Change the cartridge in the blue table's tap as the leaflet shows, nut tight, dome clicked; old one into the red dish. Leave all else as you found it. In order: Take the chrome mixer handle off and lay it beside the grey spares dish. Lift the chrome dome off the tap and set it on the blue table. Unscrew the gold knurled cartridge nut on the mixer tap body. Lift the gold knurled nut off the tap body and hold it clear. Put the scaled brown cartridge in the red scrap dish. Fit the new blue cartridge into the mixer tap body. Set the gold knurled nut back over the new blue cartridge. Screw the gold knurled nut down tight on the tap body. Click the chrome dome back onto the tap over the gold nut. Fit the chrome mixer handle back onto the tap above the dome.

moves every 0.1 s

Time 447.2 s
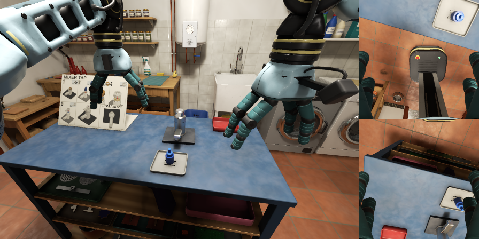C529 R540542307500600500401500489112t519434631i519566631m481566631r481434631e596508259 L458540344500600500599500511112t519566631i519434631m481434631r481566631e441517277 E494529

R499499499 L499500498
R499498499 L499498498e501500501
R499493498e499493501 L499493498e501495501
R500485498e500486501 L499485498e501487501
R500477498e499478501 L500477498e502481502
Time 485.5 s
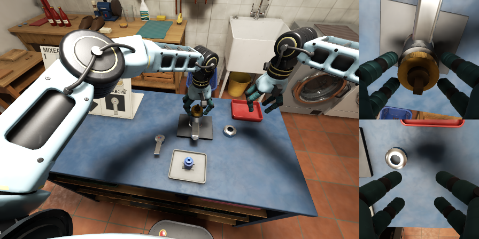C551 R571597343500600500599500488039t519472631i519527631m481527631r481473631e603536273 L517614354500600500400500494048t519532631i519468631m481467631r481532631e460536307 E509551

L498500499500555500500i500499500
L498499499500567500500
L498499499500570500500
L499499498500571500500
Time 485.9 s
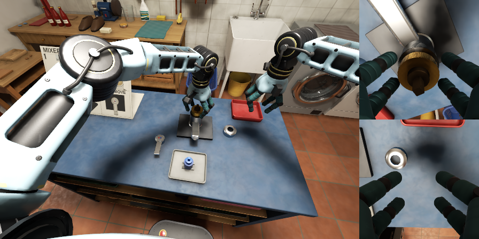C551 R570597343500600500599500488039t519472631i519527631m481527631r481473631e603536273 L517614354500600500419500559050t518533631i519467631m481467631r481533631e459538307 E509551

L499499498500571500500
L499500499500571500500
L499500499500571500500
L499499499501571500500
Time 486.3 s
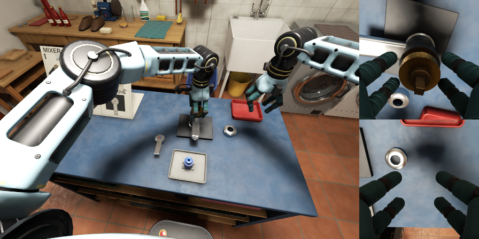C551 R570597343500600500599500488039t519472631i519527631m481527631r481473631e603536273 L517614354500600499499501600050t518533631i519467631m481467631r481533631e458541308 E509551

L499499499501571499500
L498499498500571500500
L498499498500572500500
L498500499500572500500e501504500
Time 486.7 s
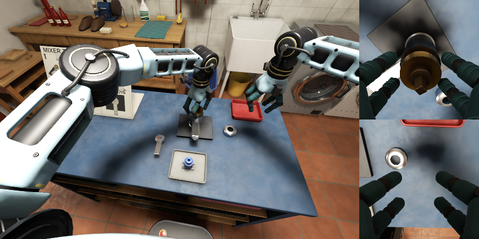C551 R571597343500600500599500488039t519472631i519527631m481527631r481473631e603536273 L517614354500600500574500567050t518533631i519467631m481467631r481533631e456543309 E509551

L499500499500571500500
L499500499500571500500
L499499499500571500500
L499499499500571499500
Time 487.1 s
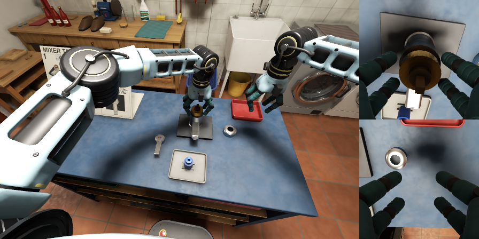C551 R570597343500600500599500488039t519472631i519527631m481527631r481473631e603536273 L517614354500600500600500491050t518533631i519467631m481467631r481533631e456544309 E509551

L499499499500571499500
L499499498500571499500
L499500498500571500500
L499499499500571500500
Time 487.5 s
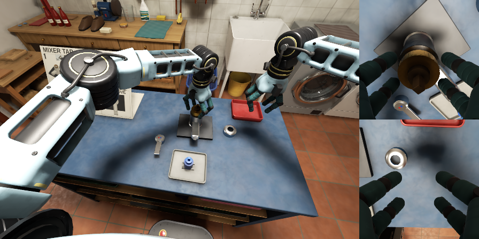C551 R571597343500600500599500488039t519472631i519527631m481527631r481473631e603536273 L517614354500600500568500427050t518533631i519467631m481467631r481533631e455545309 E509551

L498499499500559500500t500488500i500511500m500512500r500489500
L498499499500537500500
L498500499500517500500t500488500i500511500m500512500r500489500
Lt500495498i500508498m500508497r500492498
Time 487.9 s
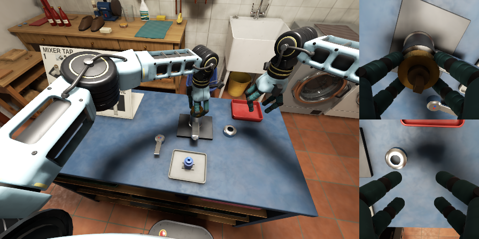C551 R570597343500600500599500488039t519472631i519527631m481527631r481473631e603536273 L517613354500600500521500402034t519524632i519474631m481476632r481523631e455546309 E509551

Lt500486495i500523492m500522492r500480493
Lt500478490i500534484m500533484r500469485
Lt500479491i500532485m500531485r500471486
Lm500530486r500472487
Lt499478490i500535482m500533482r500468483
Lt499481493i500531486m500529486r500472487
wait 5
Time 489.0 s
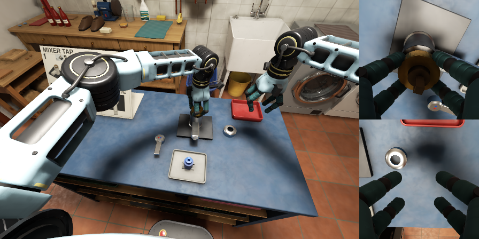C551 R570597343500600500599500488039t519472631i519527631m481527631r481473631e603536273 L517614354500600500521500402029t520522630i519477630m481479630r481521630e455546309 E509551

L498499498500477499500
L498499498500454499500
L498499498500436500500e504495499
L499499498500430500500t498478491i501535482m501533483r501468483
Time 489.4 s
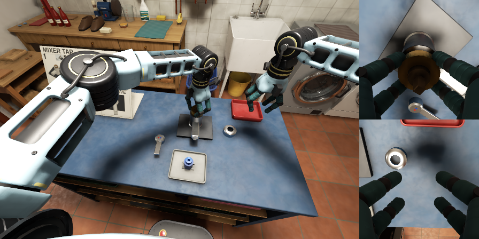C551 R570597343500600500599500488039t519472631i519527631m481527631r481473631e603536273 L517614354500600500558500418029t520522630i519477630m481479630r481521630e455546309 E509551

L499499498500429500500t498475489i501539479m501537479r501464480
L499499498500429500500t498472487i501542475m501540475r501461476
L499499498500429500500i501542475m501540475r501461476
L499499498500429500500i501541475m501540475r501461476
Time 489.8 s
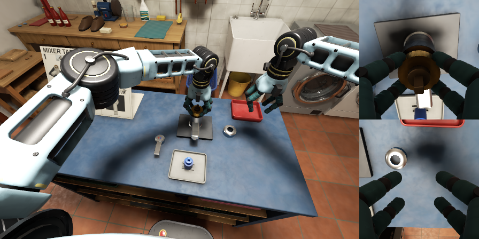C551 R570597343500600500599500488039t519472631i519527631m481527631r481473631e603536273 L517614354500600500597500477028t520522630i519477630m481479630r481521630e456544309 E509551

L499499498501428500500t499473487i501541475m501540476r501461476
L499499499501429500500
L498499499500429500500
L498499499500429500500e507495498
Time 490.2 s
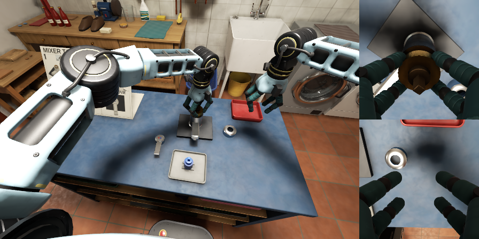C551 R570597343500600500599500488039t519472631i519527631m481527631r481473631e603536273 L517614354500600500576500565028t520522629i519477630m481479630r481521630e456543309 E509551

L498499499500428500500
L498499499500428500500t498473487i501541475m501540476r501461476
L498499499500429500500i501541475m501540476r501461476
L498499499500429500500i501541475m501540476r501461476
